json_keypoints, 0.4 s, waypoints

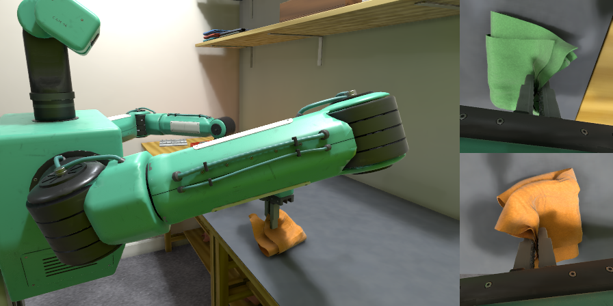R 528 -68 51, 0 -1 -100, 11 -99 1, 6. L 546 253 52, 0 0 -100, 13 99 0, 8. Base. Camera 60 -707 443, 46 85 -25, 88 -47 0
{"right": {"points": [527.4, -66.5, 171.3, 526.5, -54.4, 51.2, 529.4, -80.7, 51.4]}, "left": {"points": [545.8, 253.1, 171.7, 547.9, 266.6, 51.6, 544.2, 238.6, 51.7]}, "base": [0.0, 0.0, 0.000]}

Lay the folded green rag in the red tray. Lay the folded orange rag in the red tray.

{"right": {"points": [546.5, -96.8, 265.5, 550.1, -91.2, 145.1, 557.1, -114.3, 146.6]}, "left": {"points": [555.1, 214.4, 264.8, 560.3, 219.4, 144.4, 562.4, 194.6, 146.0]}, "base": [0.0, -0.2, 0.000]}
